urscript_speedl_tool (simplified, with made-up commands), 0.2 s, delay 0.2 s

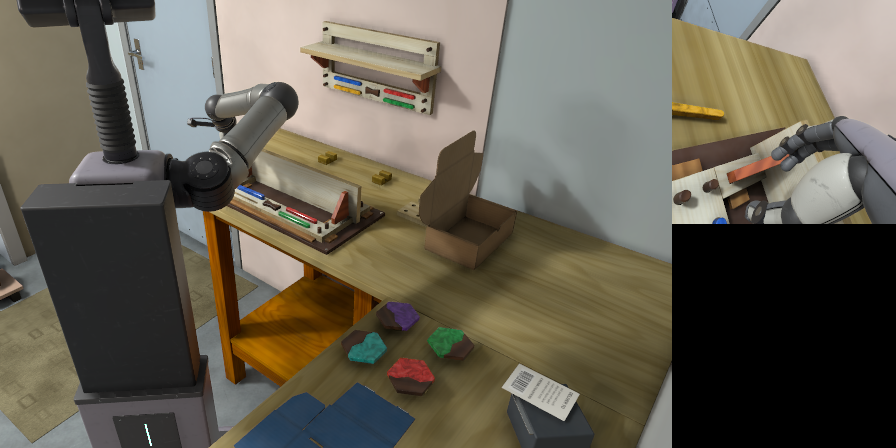R -320 702 1547, -2 100 -1, 18 1 98, 39, tips 13 13 105, 20 65 105, 6 65 106, -8 34 55. Base. Camera 1728, 0 53 85, 100 -1 0

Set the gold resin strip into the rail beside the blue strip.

speedl(in_tool([0.105, 0.131, 0.155, 0.00, 0.00, -1.11]), a=5)
rq_move(130)
set_thumb([0.000, 0.000, 0.000])
set_index([0.000, 0.000, 0.000])
set_middle([0.000, 0.000, 0.000])
set_ring([0.000, 0.000, 0.000])
set_base([0.000, 0.000, 0.00])
